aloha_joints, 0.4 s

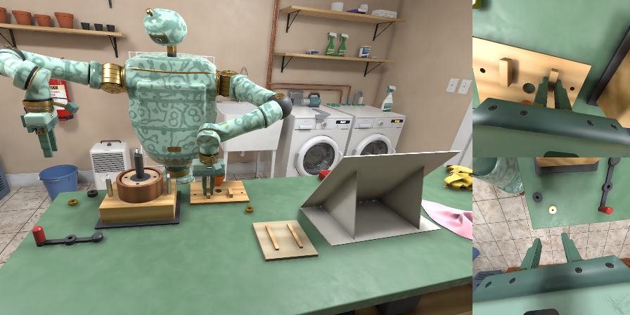R joints 128 68 -121 115 -112 101 -89, 426 -344 194, 0 0 -100, 98 20 0, 40. L joints 90 35 -106 110 101 -87 -76, 423 134 29, 1 0 -100, 1 -100 0, 13. Torso joints 313. Base. Camera 1195 81 493, -90 18 -39, 17 98 6
[1.578, 0.609, -1.856, 1.928, 1.768, -1.511, -1.319, 0.12, 2.242, 1.187, -2.104, 2.015, -1.959, 1.757, -1.545, 0.36, 0.313, 0.000, 0.000, 0.000]

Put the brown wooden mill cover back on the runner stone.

[1.757, 0.613, -1.812, 1.995, 1.995, -1.621, -1.263, 0.00, 2.242, 1.187, -2.104, 2.015, -1.959, 1.757, -1.545, 0.36, 0.313, 0.000, 0.000, 0.000]
